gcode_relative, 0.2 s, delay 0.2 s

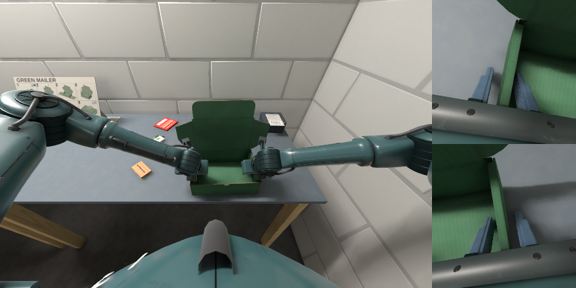R 488 -150 25, 52 0 -85, 8 -100 5, 34. L 481 91 25, 52 8 -85, 5 -100 -6, 34. Base. Head 0 42. Camera 111 0 506, 74 0 -67, 0 -100 0

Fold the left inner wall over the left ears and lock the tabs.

T1 G91 G1 X-1.0 Y-0.5 Z31.3 A-0.5 B6.2 C-0.3 S34.1
T2 G91 G1 X-1.8 Y0.8 Z31.3 A-0.7 B6.1 C0.2 S33.8
